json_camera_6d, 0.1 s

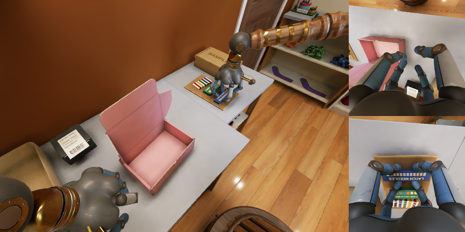R 268 -116 866, 1 64 77, -100 2 0, 50, tips 0 -35 178, 35 -1 178, -1 35 178, -35 1 178. L -133 216 415, 23 40 89, 11 90 -43, 35, tips 0 42 181, 13 0 179, 0 -13 179, -49 1 183. Base. Camera 623, -1 -64 -77
{"right": {"position": [0.268, -0.116, 0.866], "rotation": [0.015, 0.770, -0.638, -1.000, 0.019, 0.000], "gripper": 0.050, "thumb": [0.000, -0.035, 0.178], "index": [0.035, -0.001, 0.178], "middle": [-0.001, 0.035, 0.178], "ring": [-0.035, 0.001, 0.178]}, "left": {"position": [-0.133, 0.216, 0.415], "rotation": [0.966, -0.195, -0.167, 0.107, 0.898, -0.428], "gripper": 0.035, "thumb": [0.000, 0.042, 0.181], "index": [0.013, 0.000, 0.179], "middle": [0.000, -0.013, 0.179], "ring": [-0.049, 0.001, 0.183]}, "base": [0.000, 0.000, 0.000]}

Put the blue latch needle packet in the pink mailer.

{"right": {"position": [0.268, -0.136, 0.843], "rotation": [0.015, 0.770, -0.638, -1.000, 0.018, -0.001], "gripper": 0.035, "thumb": [0.000, -0.026, 0.175], "index": [0.023, 0.001, 0.173], "middle": [0.001, 0.023, 0.173], "ring": [-0.023, -0.002, 0.173]}, "left": {"position": [-0.133, 0.216, 0.415], "rotation": [0.966, -0.196, -0.168, 0.108, 0.898, -0.427], "gripper": 0.034, "thumb": [0.000, 0.042, 0.181], "index": [0.013, 0.000, 0.179], "middle": [0.000, -0.012, 0.179], "ring": [-0.049, 0.001, 0.183]}, "base": [0.000, 0.000, 0.000]}
